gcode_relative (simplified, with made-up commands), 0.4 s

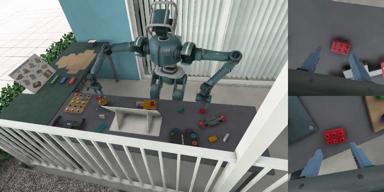R 435 -546 53, 0 0 -100, 3 -100 0, 62. L 253 407 70, 0 -1 -100, -14 99 -1, 62. Base. Camera 1177 515 1129, -57 -41 -71, -46 88 -13

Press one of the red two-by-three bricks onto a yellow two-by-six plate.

T2 G91 G1 X-2.2 Y10.6 Z-12.1 A0.3 B-0.2 C-1.0 S62.3
